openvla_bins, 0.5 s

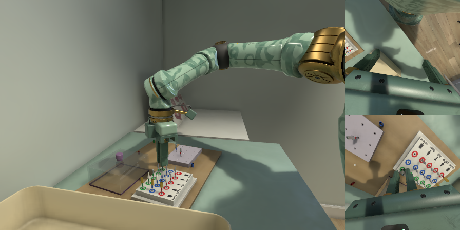R -29 130 603, 1 97 24, 40 21 -89, 17. L 273 -30 187, 1 97 24, 40 22 -89, 110. Base. Camera 335, 0 -97 -24

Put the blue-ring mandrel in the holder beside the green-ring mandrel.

133 103 142 128 128 128 39 128 128 128 128 128 128 255 128 128 128
